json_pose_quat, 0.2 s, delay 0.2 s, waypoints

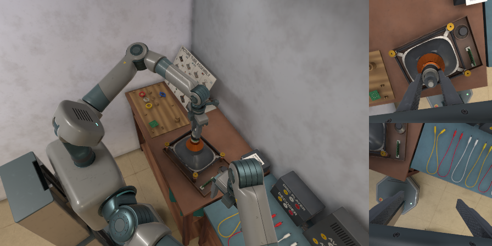R 348 -400 379, 0 0 -100, 0 -100 0, 128. L 559 -1 235, 0 0 -100, -26 -97 0, 39. Base. Camera 54 -508 1144, 42 50 -76, 78 -63 2
{"right": {"position": [0.348, -0.400, 0.379], "rotation": [0.000, -1.000, 0.001, 0.001], "gripper": 0.128}, "left": {"position": [0.559, -0.001, 0.235], "rotation": [0.001, -0.991, 0.131, 0.001], "gripper": 0.039}, "base": [0.000, 0.000, 0.000]}

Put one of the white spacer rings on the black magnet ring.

{"right": {"rotation": [0.000, -1.000, 0.001, 0.000]}, "left": {"position": [0.558, -0.001, 0.219], "rotation": [0.002, -0.991, 0.131, 0.000], "gripper": 0.033}, "base": [0.000, 0.000, -0.001]}
